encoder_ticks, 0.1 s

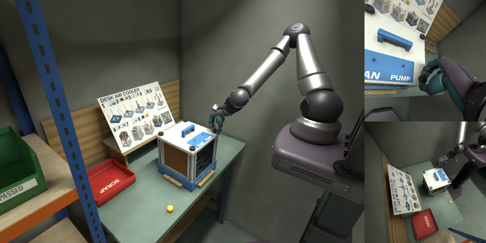R joints 53 54 64 133 59 -58 -63, 450 -16 252, 0 0 -100, 92 -39 0, 22, tips 14 28 125, 24 65 126, 7 64 125, -10 41 66, -22 39 60. Torso joints 921. Base. Camera 47 757 735, 56 -70 -46, -78 -63 1
2649,2666,2774,3560,2715,1392,1335,22,14,28,125,24,65,126,7,64,125,-10,41,66,-22,39,60,921,0,0,2048

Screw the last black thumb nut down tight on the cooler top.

2514,2702,2775,3477,2917,1163,1584,16,16,35,123,23,60,124,6,62,124,-10,41,65,-21,39,60,921,0,0,2048
